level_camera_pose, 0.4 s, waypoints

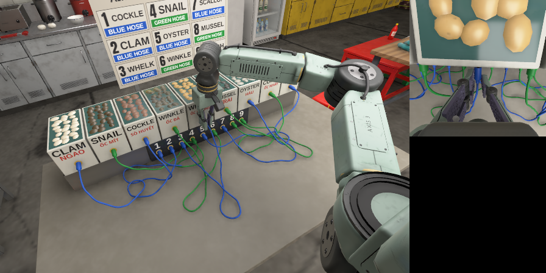R -23 480 616, -7 99 12, 87 0 49, 13. Base. Camera 608, -4 67 75, 100 6 0
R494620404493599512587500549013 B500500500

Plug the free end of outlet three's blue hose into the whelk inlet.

R492620408493599513587500549000
